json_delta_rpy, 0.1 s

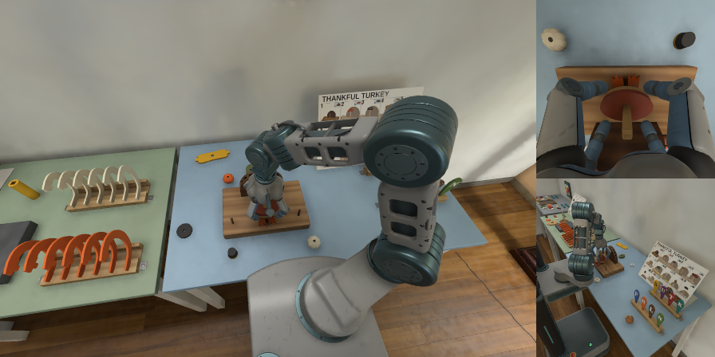R 361 116 109, 0 0 -100, 71 71 0, 86, tips 0 -52 157, 52 0 157, 0 52 157, -52 0 157. Base. Head -7 54. Camera 12 154 743, 58 -8 -81, -13 -99 0

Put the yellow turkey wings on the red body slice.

{"arm": {"position": {"x": 0.0, "y": 0.0, "z": 15.2}}}
